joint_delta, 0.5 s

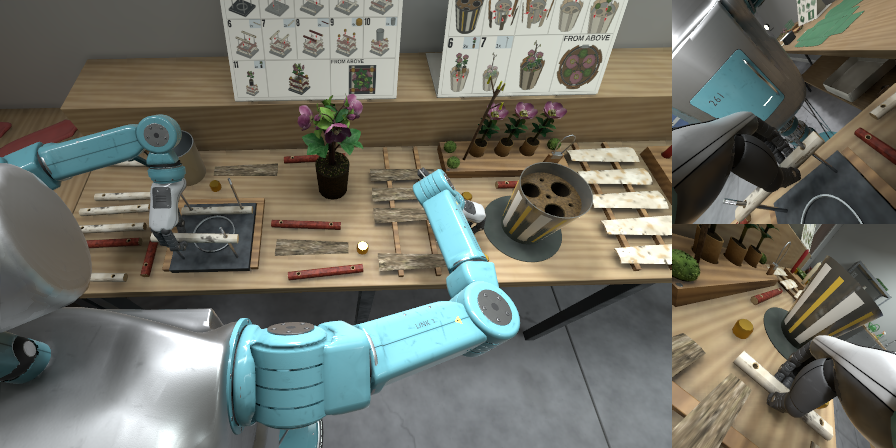R joints 35 67 -35 84 31 -89 100, 440 -613 16, 0 -4 -100, 1 -100 4, 16, tips 15 29 124, 21 59 126, 4 60 125. L joints 89 12 -86 83 120 -104 -104, 369 40 132, -4 1 -100, 100 0 -4, 16, tips 15 -30 125, 21 -61 125, 4 -61 125. Torso joints 316. Base. Camera 2 -293 787, 51 -1 -86, -2 -100 -1

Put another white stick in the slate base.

R500500500500500500500485t501511497i499491497m500497499 L440493475473439530458485t501488497i500505498m500502499 B500500500
